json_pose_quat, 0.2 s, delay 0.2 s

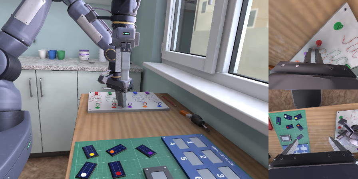R 441 68 187, 0 0 -100, 0 100 0, 110. L 481 263 14, 18 13 -97, -60 80 0, 12. Camera 358 -450 282, 23 94 -27, 97 -22 6
{"right": {"position": [0.441, 0.068, 0.187], "rotation": [0.001, 0.000, -1.000, 0.001], "gripper": 0.110}, "left": {"position": [0.481, 0.263, 0.014], "rotation": [0.107, -0.313, 0.943, 0.034], "gripper": 0.012}}

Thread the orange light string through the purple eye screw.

{"right": {"rotation": [0.000, 0.000, -1.000, 0.001]}, "left": {"position": [0.482, 0.263, 0.014], "gripper": 0.000}}
